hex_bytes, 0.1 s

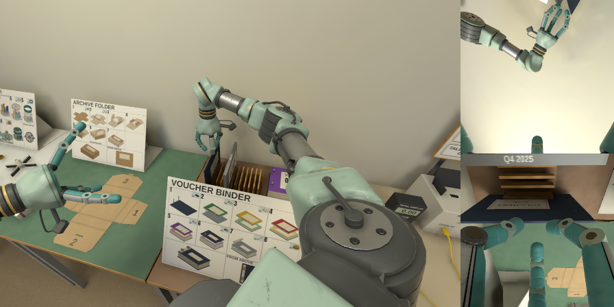R -77 520 638, 0 100 0, -68 0 -73, 30, tips 0 -27 147, 18 10 147, -19 11 147. L -301 353 353, 71 18 69, -46 85 25, 142, tips 0 108 127, 96 -55 128, -94 -54 130. Base. Head -49 40. Camera 725, 0 65 76, 100 0 0

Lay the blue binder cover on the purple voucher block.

800800800800800800E6680085B7DA7717AA7C18927AF7C0800800800800800800000800800800800800800800800800800800800800800
